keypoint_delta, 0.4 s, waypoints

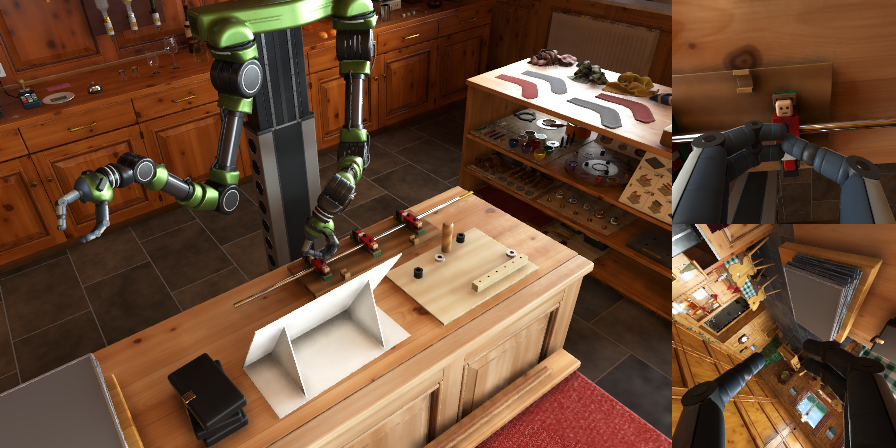R -647 683 983, -20 42 -89, 60 77 22, 41, tips 0 -30 145, 12 29 147, -12 29 147. L -103 1015 1252, -1 100 0, -91 -1 -41, 0, tips 0 6 129, 12 -6 130, -12 -6 130. Base. Camera 1967, -3 58 81, 100 6 0

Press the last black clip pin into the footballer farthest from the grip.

R500500500503504501497497499t500500501i500500501m500500501 L499508500t500499500i500501500m500501500 B500500500
